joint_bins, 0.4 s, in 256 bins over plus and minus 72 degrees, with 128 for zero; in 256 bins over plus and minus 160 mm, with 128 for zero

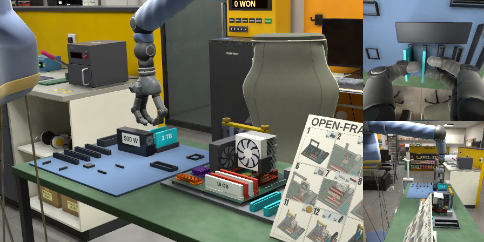R joints 85 27 -109 82 -72 -2 82, 825 -169 97, -3 -5 -100, 44 90 -6, 14, tips 0 -19 158, 15 17 160, -15 17 160. Torso joints 923. Base. Camera -962 -948 577, 91 34 -24, 34 -94 -4

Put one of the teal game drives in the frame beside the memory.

126 127 128 126 130 127 127 24 128 128 128 128 128 128 128 128 128 128 128 128 128
